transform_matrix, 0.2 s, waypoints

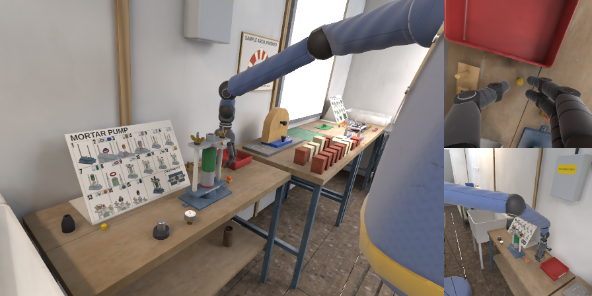R 875 -518 50, 0 1 -100, -97 -23 0, 32, tips 0 -28 176, 15 27 178, -15 27 178. Base. Camera 149 402 528, 59 -74 -33, -76 -65 9
matrix: 0.230 -0.973 0.001 0.875 -0.973 -0.230 0.006 -0.518 -0.005 -0.003 -1.000 0.050; gripper: 0.032; thumb: 0.000 -0.028 0.176; index: 0.015 0.027 0.178; middle: -0.015 0.027 0.178
base: 0.000 0.000 0.000

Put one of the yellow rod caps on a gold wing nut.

matrix: 0.230 -0.973 0.002 0.874 -0.973 -0.230 0.006 -0.518 -0.005 -0.003 -1.000 0.044; gripper: 0.025; thumb: 0.000 -0.023 0.176; index: 0.015 0.022 0.178; middle: -0.015 0.021 0.178
base: 0.000 0.000 0.001
